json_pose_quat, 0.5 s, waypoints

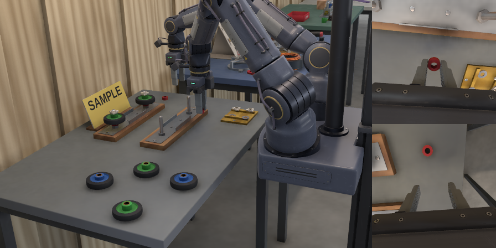R 629 -257 87, -1 0 -100, 0 -100 0, 53. L 411 2 84, 0 0 -100, 1 -100 0, 23. Base. Camera -242 1398 657, 42 -82 -38, -90 -44 -4
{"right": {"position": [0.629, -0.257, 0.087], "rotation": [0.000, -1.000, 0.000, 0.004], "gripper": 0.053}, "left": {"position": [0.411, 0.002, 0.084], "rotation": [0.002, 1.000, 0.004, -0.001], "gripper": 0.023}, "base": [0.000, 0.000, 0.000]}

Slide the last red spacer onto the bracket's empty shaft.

{"right": {"position": [0.691, -0.247, 0.050], "rotation": [0.000, -1.000, 0.000, 0.000], "gripper": 0.040}, "left": {"position": [0.475, 0.089, 0.125], "rotation": [0.000, 1.000, 0.004, -0.001], "gripper": 0.000}}
